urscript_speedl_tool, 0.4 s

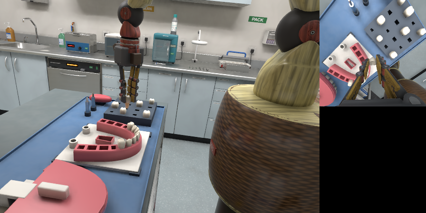R -94 260 702, 0 100 1, 72 0 70, 22. Base. Camera 404, 4 38 92, 100 -10 0

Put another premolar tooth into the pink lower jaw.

speedl(in_tool([-0.104, -0.090, 0.042, 0.00, 0.00, -0.64]), a=5)
rq_move(254)
set_base([0.000, 0.000, 0.000])
